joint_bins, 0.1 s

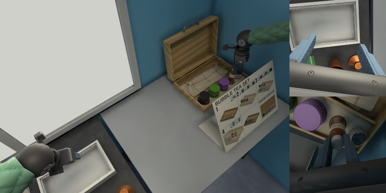R joints 84 49 -121 75 95 -54 -30, 841 -481 132, 0 0 -100, 83 -55 0, 23. L joints 72 87 -100 131 51 -57 56, 546 460 284, 35 0 -94, -1 -100 0, 81. Torso joints 923. Base. Camera 198 187 955, 61 -11 -78, -30 -95 -10

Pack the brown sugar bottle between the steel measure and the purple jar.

125 126 129 125 128 130 127 0 128 128 128 128 128 128 128 188 128 128 128 128
